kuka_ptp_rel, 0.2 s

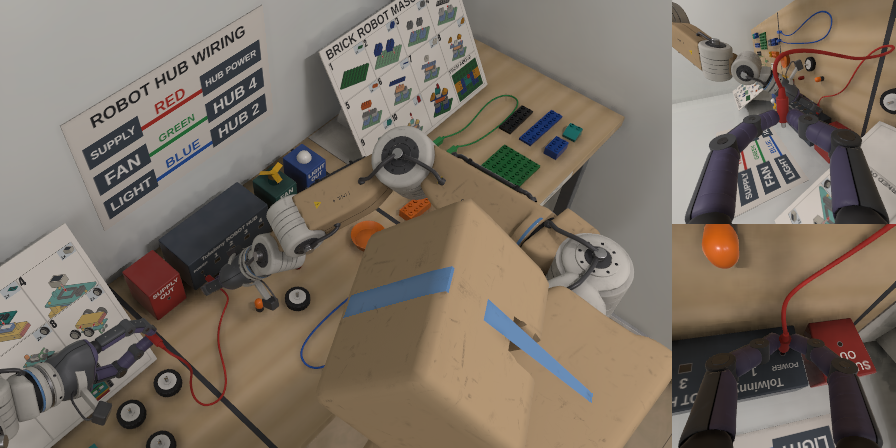R joints 94 6 -125 74 -33 -20 71, 583 -80 44, 60 19 -78, -4 98 21, 6, tips 0 -11 145, 0 12 146. L joints 90 47 -93 87 -32 44 61, 465 121 241, 1 -91 -41, 3 41 -91, 6, tips 0 11 146, 0 -12 146. Torso joints 487. Base. Camera -90 300 1152, 43 -45 -78, -73 -69 -1

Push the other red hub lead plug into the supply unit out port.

R: PTP_REL {A1 -0.30, A2 -0.38, A3 0.06, A4 -1.93, A5 0.27, A6 1.19, A7 -0.87}
R: GRIP(0.0)
L: GRIP(0.0)
